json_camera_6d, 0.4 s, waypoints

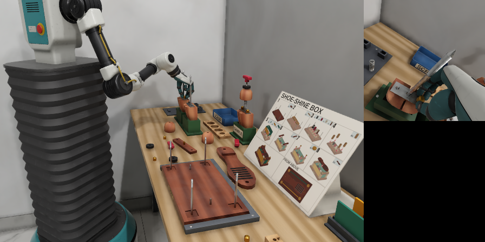R 14 -135 1548, -3 89 45, 97 -9 24, 7, tips 15 36 125, 24 58 125, 7 58 125, -10 43 56, -22 42 51. Base. Camera 536, -1 -94 -33
{"arm": {"position": [0.014, -0.135, 1.548], "rotation": [-0.251, -0.440, 0.862, 0.968, -0.085, 0.238], "gripper": 0.007, "thumb": [0.015, 0.036, 0.125], "index": [0.024, 0.058, 0.125], "middle": [0.007, 0.058, 0.125], "ring": [-0.010, 0.043, 0.056], "little": [-0.022, 0.042, 0.051]}, "base": [0.000, 0.000, 0.000]}

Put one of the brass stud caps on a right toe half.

{"arm": {"position": [0.014, -0.135, 1.548], "rotation": [-0.251, -0.440, 0.862, 0.967, -0.087, 0.238], "gripper": 0.024, "thumb": [0.015, 0.027, 0.125], "index": [0.024, 0.066, 0.125], "middle": [0.007, 0.066, 0.125], "ring": [-0.010, 0.042, 0.059], "little": [-0.022, 0.040, 0.056]}, "base": [0.000, 0.000, 0.000]}
